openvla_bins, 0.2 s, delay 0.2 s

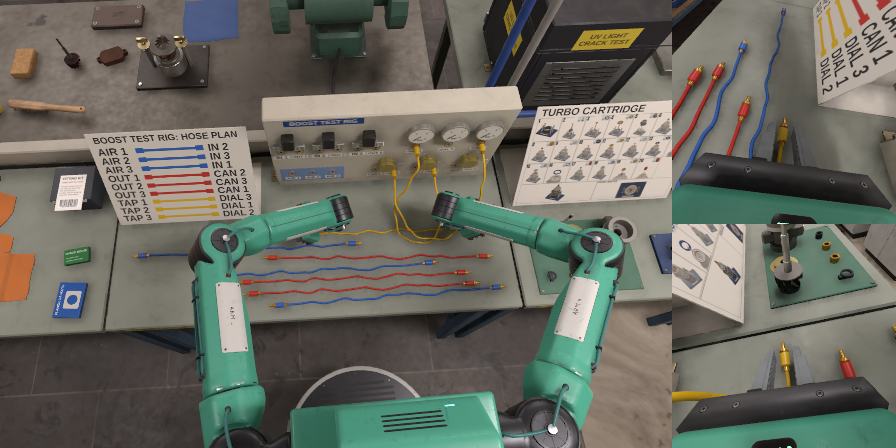R 451 6 1331, 75 23 62, 2 93 -37, 24. L -151 24 1324, -75 28 60, -4 -92 38, 24. Base. Camera 1270, 0 -37 -93

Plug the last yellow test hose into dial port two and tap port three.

129 128 129 128 128 128 56 127 128 129 128 128 128 55 128 128 128
